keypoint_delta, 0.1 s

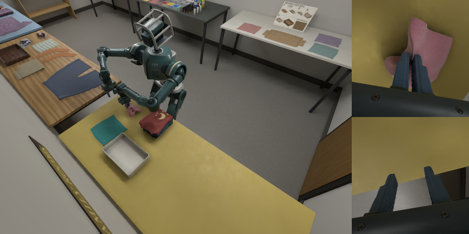R -579 1015 1061, -5 100 -6, -65 -8 -75, 42. L -426 1054 956, 0 100 0, 65 0 76, 6. Base. Camera 1125, -1 78 62, 100 2 0

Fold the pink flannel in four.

R496500503 L508501505497499497502499504 B500500500
